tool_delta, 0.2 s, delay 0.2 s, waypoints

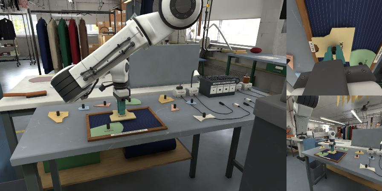R -107 396 883, 0 100 1, 45 1 -89, 14. Base. Camera 1295, 0 33 94, 100 -1 0

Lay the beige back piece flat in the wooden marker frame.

R499501504500500501486 B500500500
